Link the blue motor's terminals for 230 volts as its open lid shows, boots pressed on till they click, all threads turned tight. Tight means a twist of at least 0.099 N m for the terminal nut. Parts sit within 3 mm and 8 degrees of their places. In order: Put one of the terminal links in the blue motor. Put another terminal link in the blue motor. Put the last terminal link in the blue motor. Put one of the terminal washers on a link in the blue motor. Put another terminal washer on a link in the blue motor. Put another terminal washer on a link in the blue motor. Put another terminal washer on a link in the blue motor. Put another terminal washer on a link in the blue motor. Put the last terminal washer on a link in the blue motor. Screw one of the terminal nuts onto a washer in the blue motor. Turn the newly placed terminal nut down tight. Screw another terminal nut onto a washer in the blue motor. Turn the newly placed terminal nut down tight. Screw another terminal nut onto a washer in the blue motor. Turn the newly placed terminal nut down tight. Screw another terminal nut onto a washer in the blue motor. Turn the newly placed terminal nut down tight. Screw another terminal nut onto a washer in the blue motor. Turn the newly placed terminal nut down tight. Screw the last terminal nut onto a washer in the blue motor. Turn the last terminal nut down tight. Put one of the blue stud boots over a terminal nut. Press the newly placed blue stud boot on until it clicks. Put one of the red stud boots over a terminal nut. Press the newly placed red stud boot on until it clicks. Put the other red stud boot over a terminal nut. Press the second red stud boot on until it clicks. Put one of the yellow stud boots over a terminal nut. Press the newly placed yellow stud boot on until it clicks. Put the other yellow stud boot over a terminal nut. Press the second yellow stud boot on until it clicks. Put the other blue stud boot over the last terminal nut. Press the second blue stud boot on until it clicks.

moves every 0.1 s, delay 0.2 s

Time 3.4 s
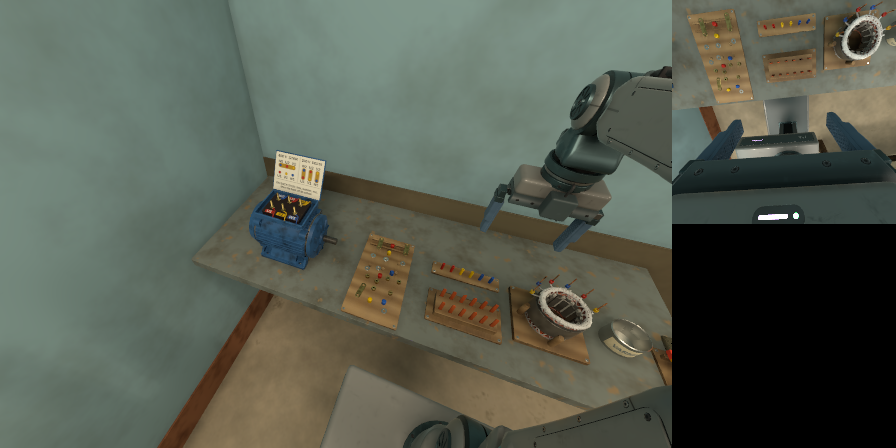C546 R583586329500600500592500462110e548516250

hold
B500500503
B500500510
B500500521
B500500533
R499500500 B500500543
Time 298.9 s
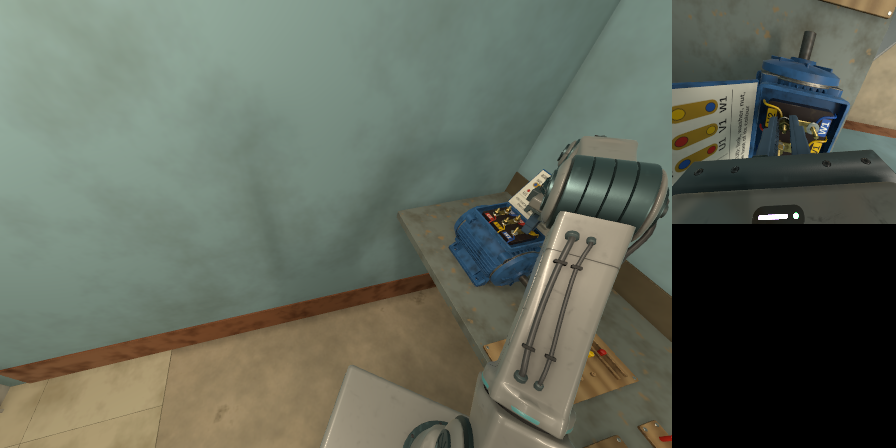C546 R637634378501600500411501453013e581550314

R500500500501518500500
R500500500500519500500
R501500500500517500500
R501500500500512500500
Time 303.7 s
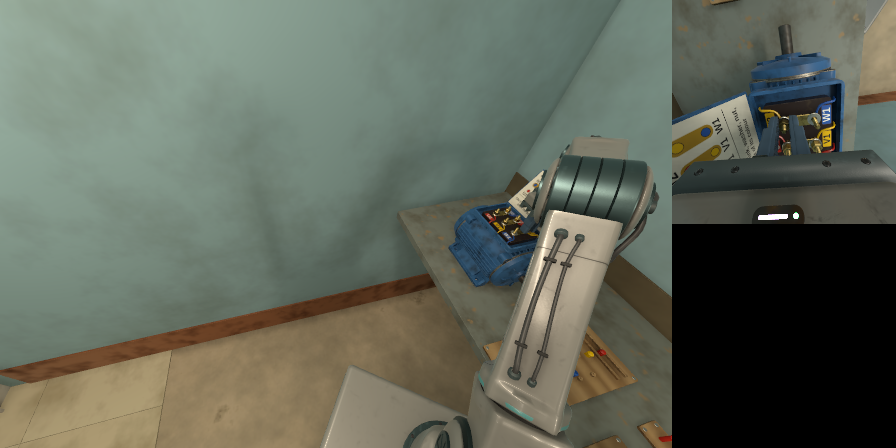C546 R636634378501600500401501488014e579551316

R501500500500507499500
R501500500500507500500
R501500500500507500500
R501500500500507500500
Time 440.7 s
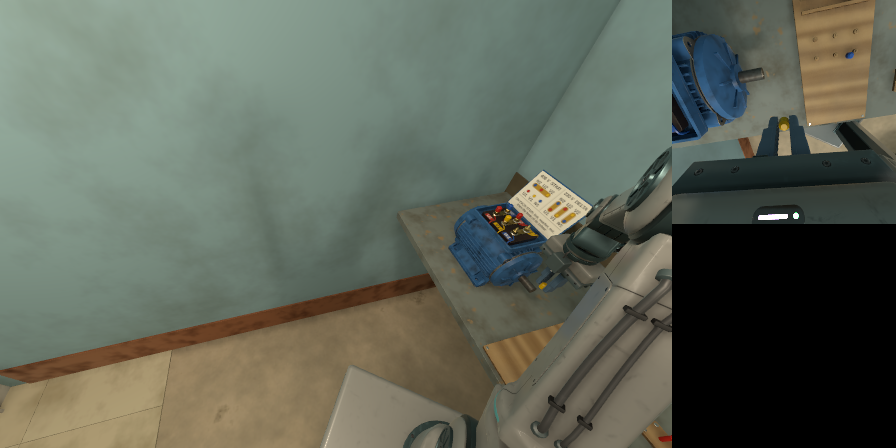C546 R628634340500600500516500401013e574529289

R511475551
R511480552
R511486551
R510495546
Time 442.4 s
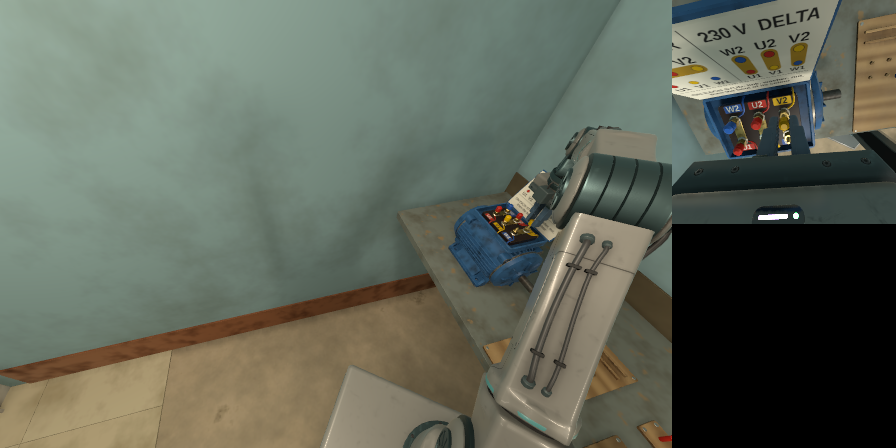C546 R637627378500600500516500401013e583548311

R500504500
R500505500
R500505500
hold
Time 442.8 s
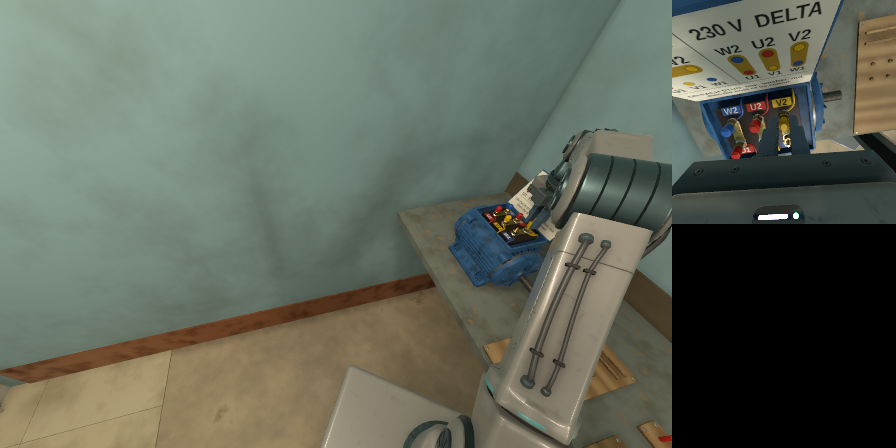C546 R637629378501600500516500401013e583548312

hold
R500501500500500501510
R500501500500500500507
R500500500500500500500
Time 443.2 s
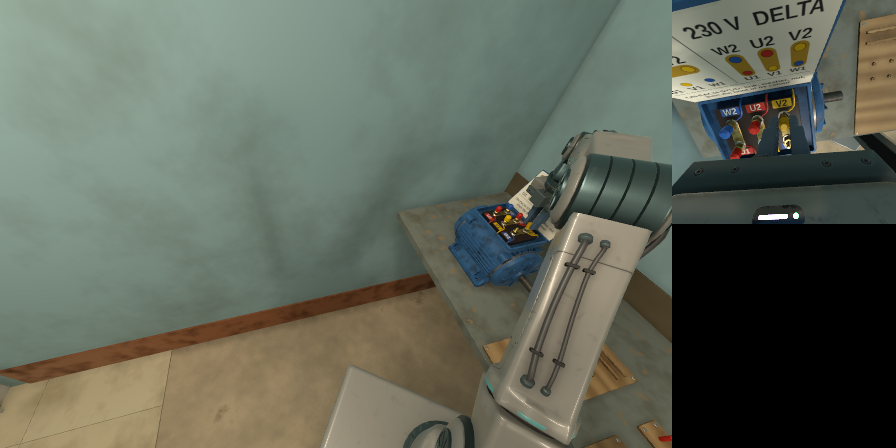C546 R637630378501600500516500401023e583549312

hold
hold
R500495500
R500491500
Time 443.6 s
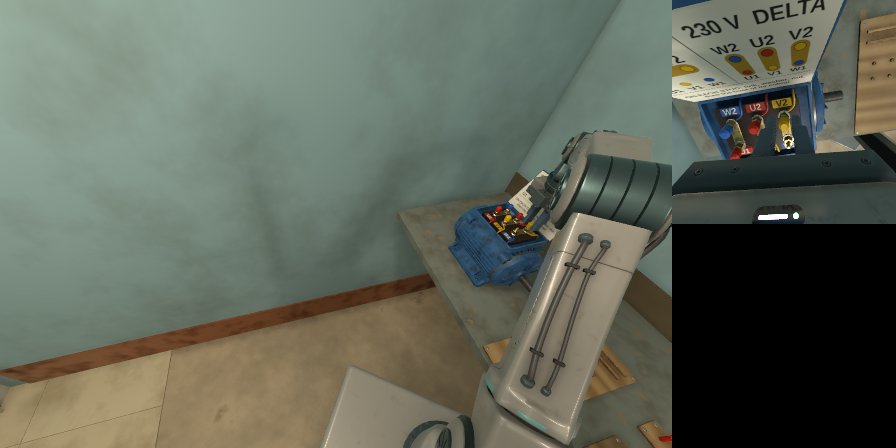C546 R636630378501600500516500401020e583548312

R500489499
R500491499
hold
hold
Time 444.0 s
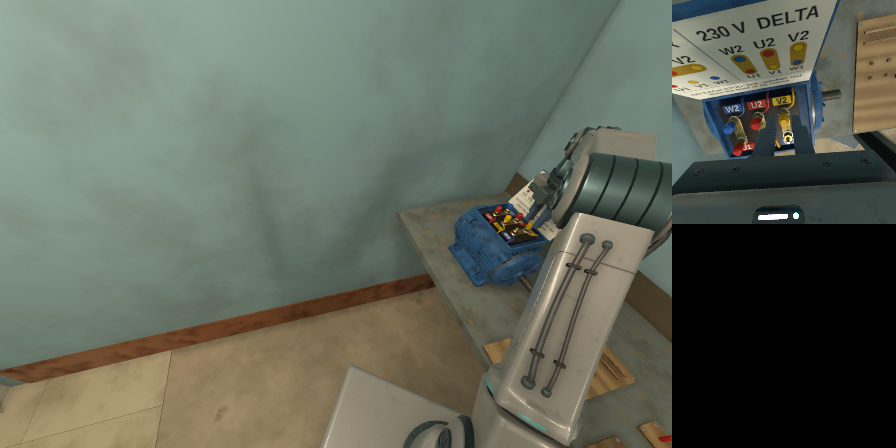C546 R636626378501600501516500401020e583547311

R500500500500500500480
hold
R500500500
hold
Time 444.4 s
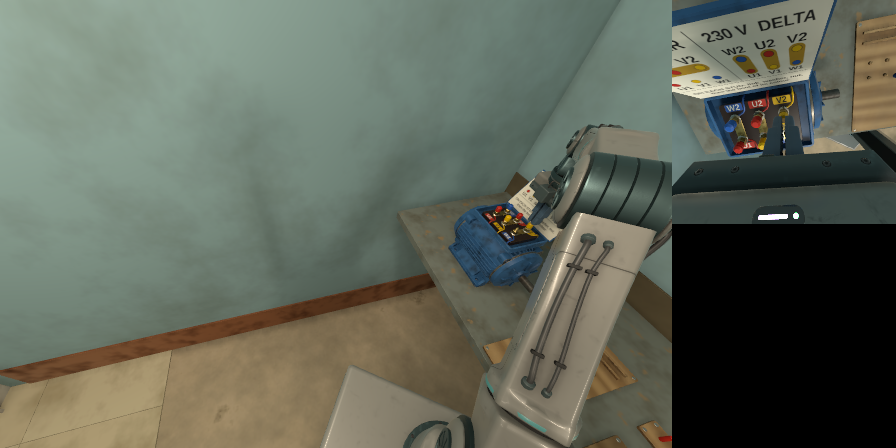C546 R636625378501600501516500401000e583547311

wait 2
R500504500
R500509500
R500512500
R500513500
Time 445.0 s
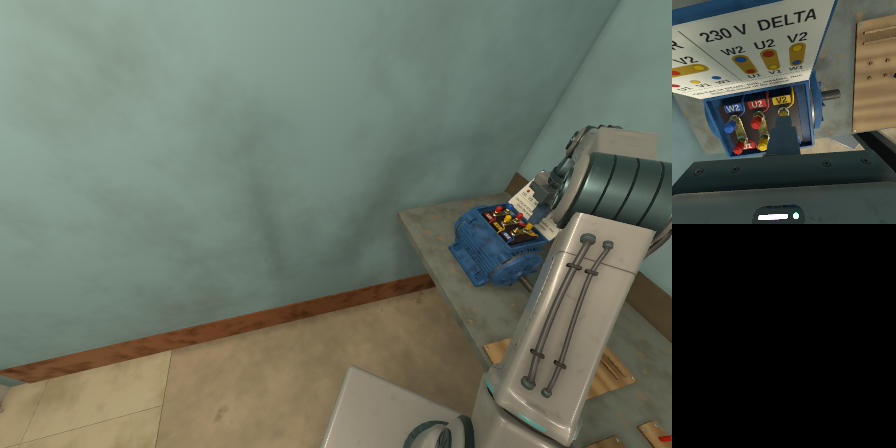C546 R636627378501600501516500401000e583548311

R500517500
R500521500
hold
R500521500
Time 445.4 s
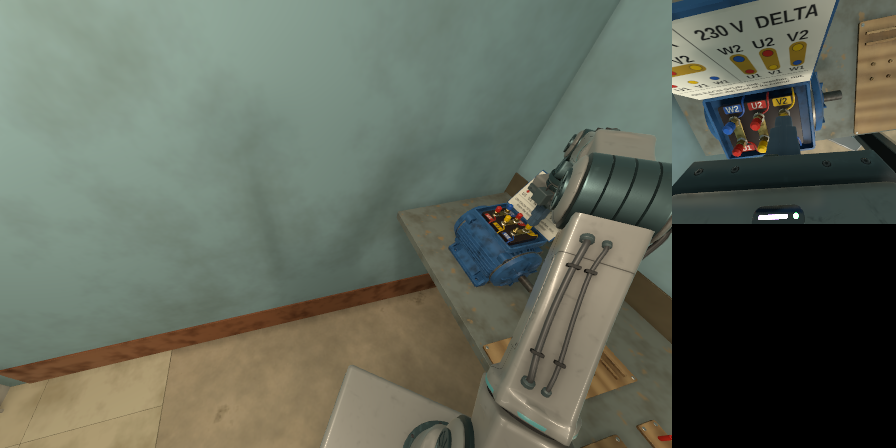C546 R637627379502600502516502401000e583548312

hold
hold
R500514500
R499508500
R499502500
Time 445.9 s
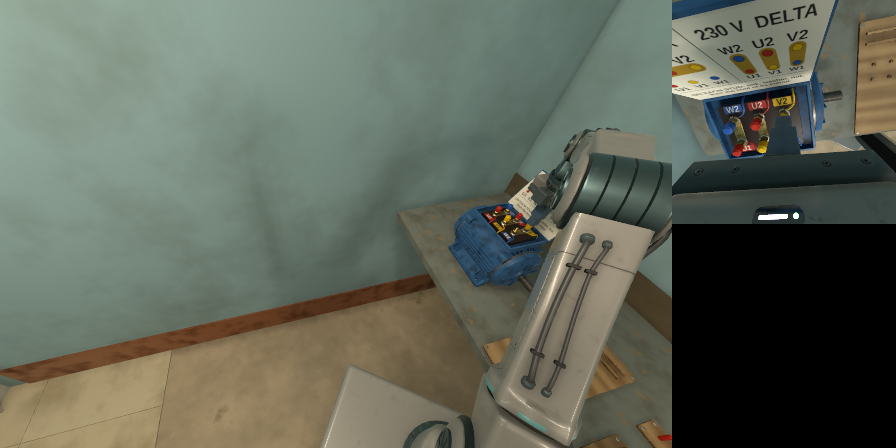C546 R637627379502600502516501401000e583548312

R499498500499500500521
R500497500
R500497500
hold
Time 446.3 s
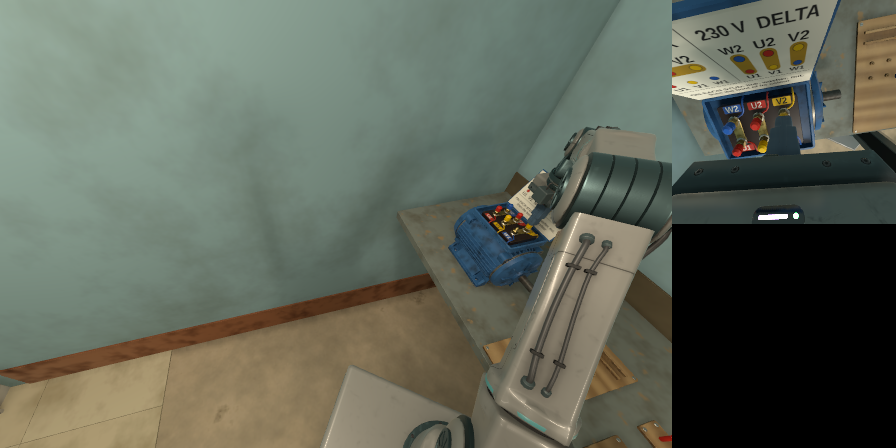C546 R636626378501600500516500401021e582548311

hold
R500504500
R500508500
R500510500
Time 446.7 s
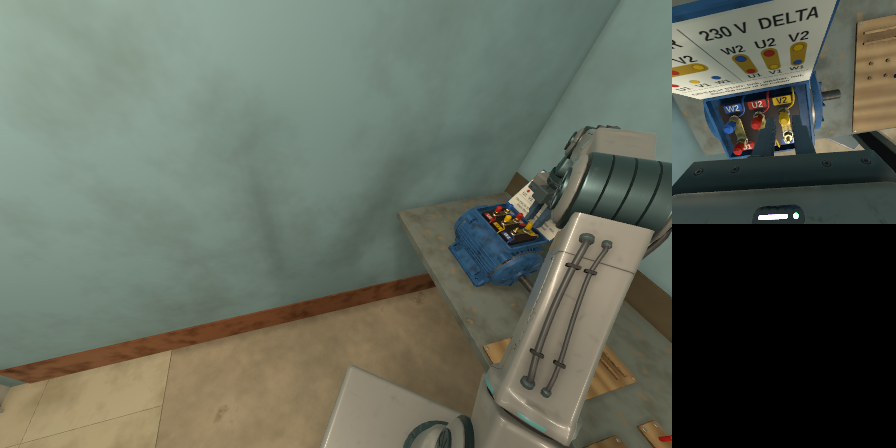C546 R636627378501600500516500401021e583548311

R500507500
hold
R500501500
R500500500500500500479
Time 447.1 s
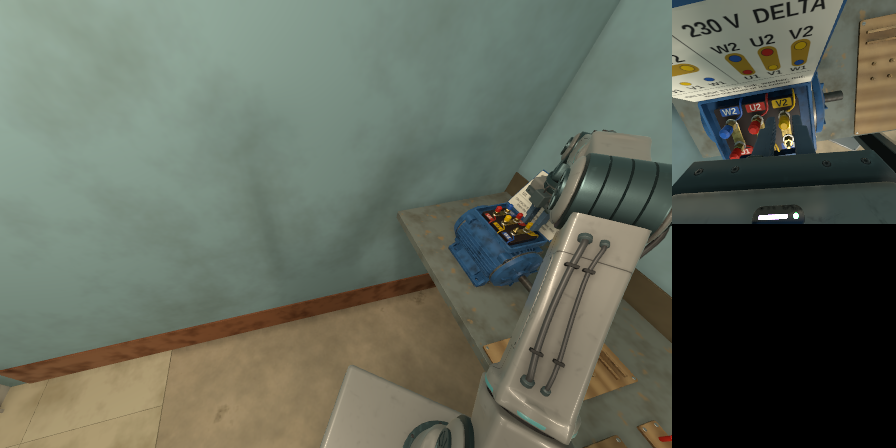C546 R636630378501600500516500401021e583548312

hold
hold
hold
hold
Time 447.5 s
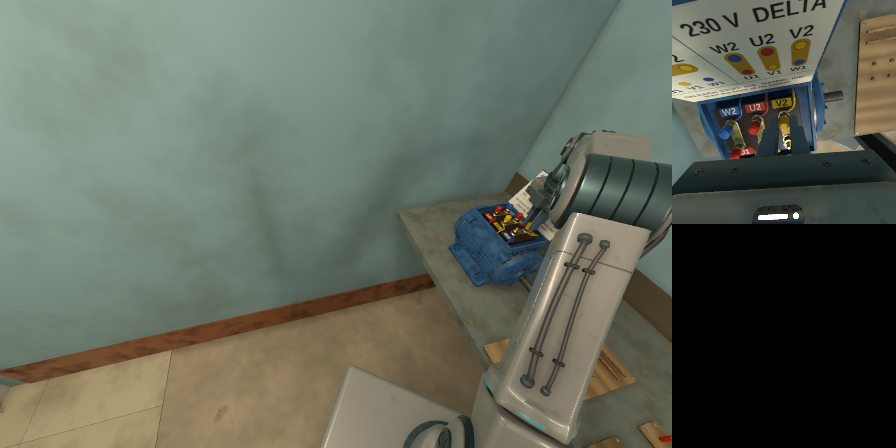C546 R636630378501600500516500401013e583548312

R500499500
R500497500
hold
hold
R500500500
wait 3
R500500500500500500510
R500500500500500500508
hold
hold
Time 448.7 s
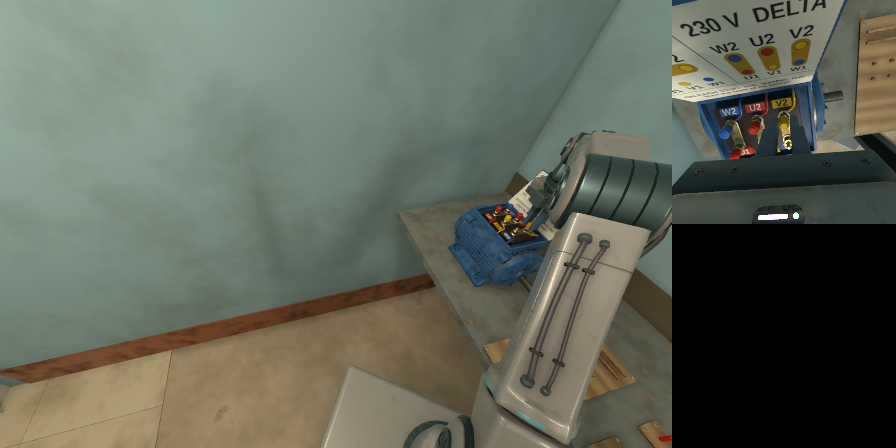C546 R636630378501600500516500401021e583548312

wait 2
R500491499
R501483495
R503479482500501500500
R506483466500503501500
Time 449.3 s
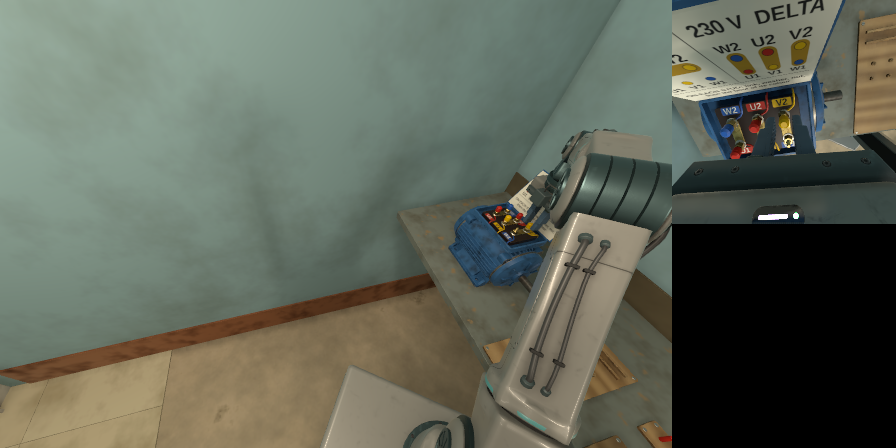C546 R637625377501600500516500401021e582547311

R509492453500506500500
R510503446500509500500
R510513445500512500500
R510518446500514500500
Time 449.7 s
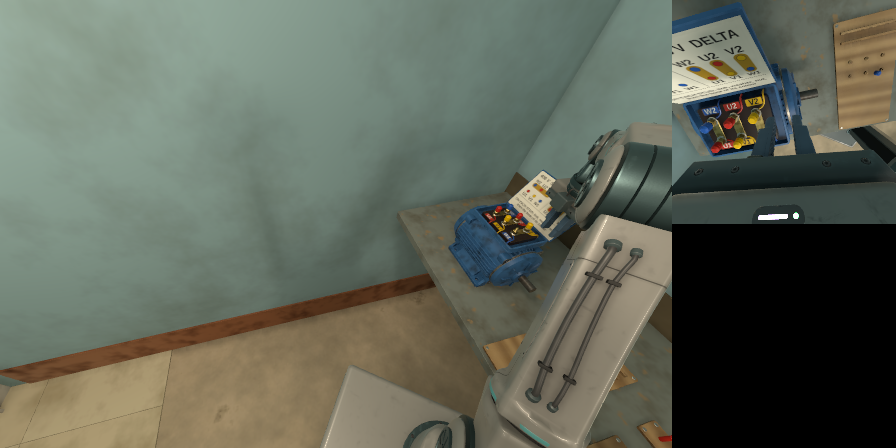C546 R640624358501600501506500400021e581538301

R510523447500516500500
R509526449500518501500
R510528450500519501500
R509531451499520500500
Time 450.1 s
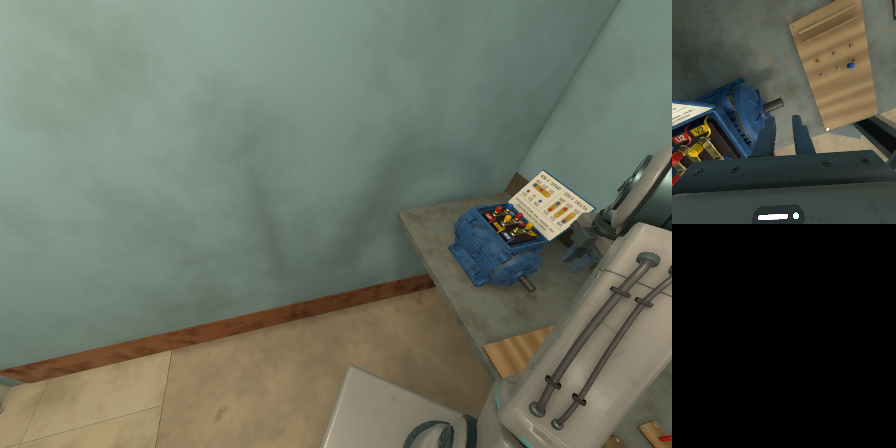C546 R644632339501600501486501401021e581533293

R509533452499520500500
R508535455500519500500
R508537456500519500500
R507539458500518500500
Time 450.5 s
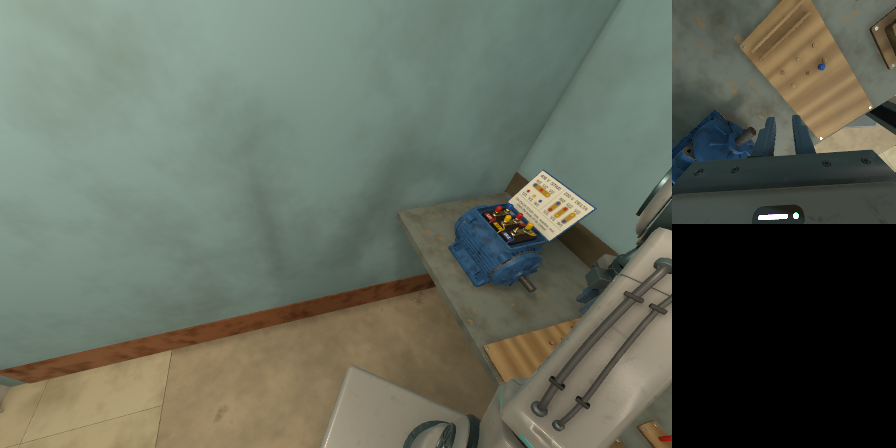C546 R648646319501600501459501409021e585533290

R507542462500517500500
R507544466500515500500
R505542473500513500500
R503537481500511500500
